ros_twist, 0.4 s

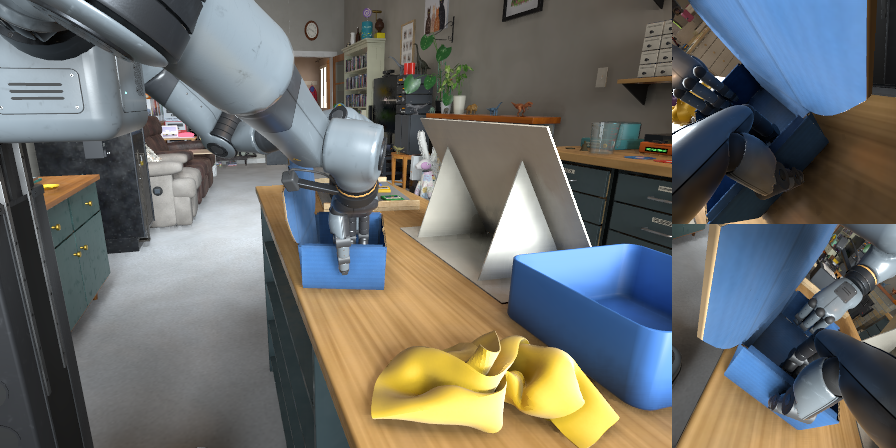R 436 -124 847, 1 1 -100, 29 96 1, 12, tips 17 29 124, 24 57 124, 6 58 124, -14 59 121. L 491 60 824, 7 11 -99, 53 84 13, 3, tips 22 -28 125, 24 -50 119, 6 -44 75, -13 -40 67. Base. Camera 250 -754 1096, 25 93 -27, 96 -27 -1

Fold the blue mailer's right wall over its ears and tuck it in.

right_twist: {linear: {x: 0.016, y: 0.021, z: -0.035}, angular: {x: -0.01, y: 0.00, z: 0.25}}
right_gripper: {position: 0.038}
right_thumb: {thumb_x: 0.000, thumb_y: -0.043, thumb_z: -0.001}
right_index: {index_x: 0.005, index_y: 0.043, index_z: 0.001}
right_middle: {middle_x: 0.000, middle_y: 0.041, middle_z: 0.001}
right_ring: {ring_x: -0.003, ring_y: 0.034, ring_z: 0.000}
left_twist: {linear: {x: 0.001, y: 0.001, z: -0.001}, angular: {x: 0.00, y: 0.00, z: 0.00}}
left_gripper: {position: 0.000}
left_thumb: {thumb_x: -0.006, thumb_y: 0.037, thumb_z: 0.007}
left_index: {index_x: 0.000, index_y: 0.000, index_z: 0.000}
left_middle: {middle_x: 0.000, middle_y: 0.000, middle_z: 0.000}
left_ring: {ring_x: 0.000, ring_y: 0.000, ring_z: 0.000}
cmd_vel: {linear: {x: 0.000, y: 0.000}, angular: {z: -0.002}}
